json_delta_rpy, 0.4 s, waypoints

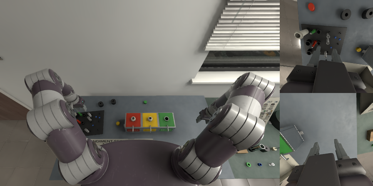R 332 -426 950, 2 1 -100, -11 -99 -1, 52. L 417 419 955, 0 -1 -100, 1 -100 1, 40. Base. Head 0 55. Camera 15 0 1738, 57 0 -82, 0 -100 0

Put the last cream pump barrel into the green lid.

{"right": {"position": {"x": 0.0, "y": 0.7, "z": 0.3}}, "left": {"position": {"x": 17.2, "y": 109.3, "z": -12.2}, "rotation": {"roll": 0.6, "pitch": -0.1, "yaw": 0.0}}, "base": {"forward": -0.1, "left": 0.0, "turn_left": 0.0}, "head": {"pan": 0.2, "tilt": 0.1}}
